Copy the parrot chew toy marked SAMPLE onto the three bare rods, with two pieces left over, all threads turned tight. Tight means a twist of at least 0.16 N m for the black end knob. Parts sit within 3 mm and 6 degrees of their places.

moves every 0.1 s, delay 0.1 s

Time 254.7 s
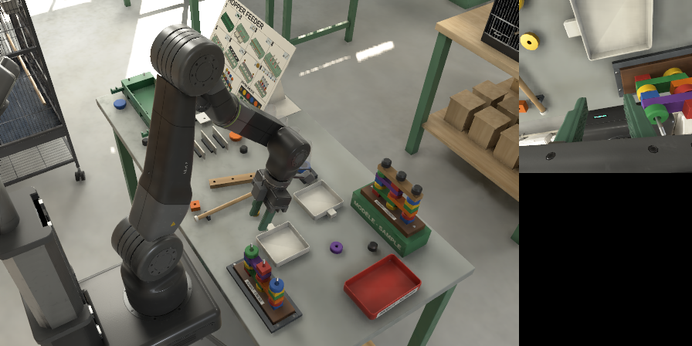C546 R499757467468594486540499408043e468627449

R484508552501505500500
R483507551501505500500
R483507551501505500500
R484507551501504500500
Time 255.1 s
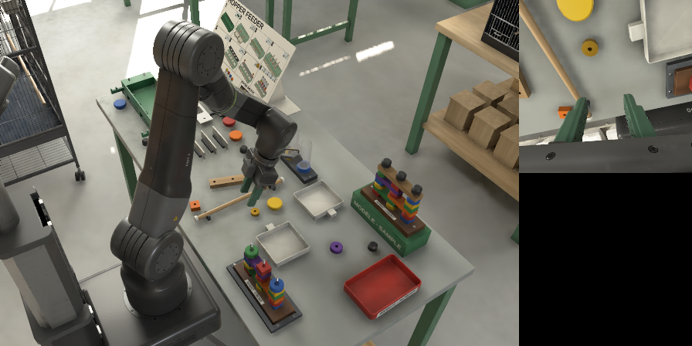C546 R493760487468594488534499406043e468630458

R484507551501504500500
R484508551501505500500
R484509550501505500500
R487515543501505500500
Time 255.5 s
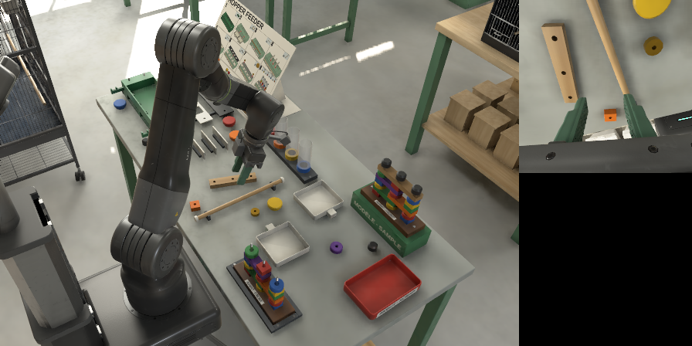C546 R485764513467594490527499404043e465637474

R490520533501505501500
R495520519
R498515507501502500500
R499508500
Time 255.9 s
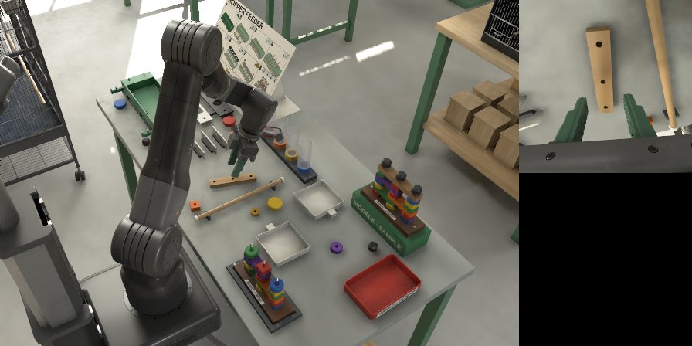C546 R482771522466594492523500403043e466642482

hold
hold
R501499499
R501500499
R500506499
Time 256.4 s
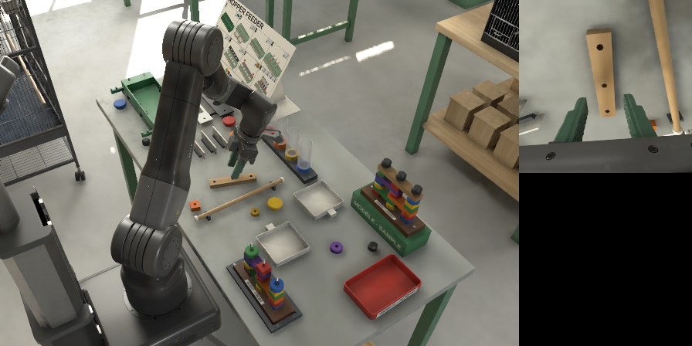C546 R482773522466594493522500402043e467643483

R499512499
R499517499
R500518499
R500515499
